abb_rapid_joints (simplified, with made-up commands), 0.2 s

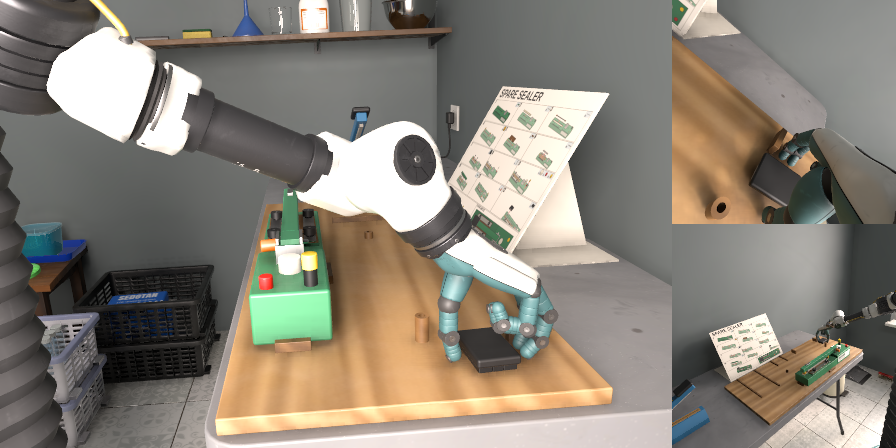R joints -7 55 56 43 -30 33, 294 -735 34, 0 0 -100, 67 -74 0, 60, tips 15 10 125, 24 84 125, 6 85 125, -10 40 66, -21 39 60. Torso joints 397. Base. Camera -212 -908 315, 78 56 -27, 57 -82 -5
MoveAbsJ [-7.3,54.7,56.3,42.6,-30.2,32.7], v10, fine, tool0;
g_MoveTo 60.0;
Set_thumb [15.1,9.5,124.5];
Set_index [23.6,84.5,125.2];
Set_middle [5.8,84.6,125.4];
Set_ring [-10.1,40.4,66.0];
Set_little [-21.4,38.9,59.9];
Set_torso [397.0];
Set_base [0.0,0.0,0.0];

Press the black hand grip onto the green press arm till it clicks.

MoveAbsJ [-7.4,54.7,56.3,42.5,-30.2,32.8], v10, fine, tool0;
g_MoveTo 50.1;
Set_thumb [15.2,14.5,124.5];
Set_index [23.6,79.5,125.2];
Set_middle [5.8,79.7,125.4];
Set_little [-21.3,38.9,59.5];
Set_base [-0.1,-0.2,0.0];
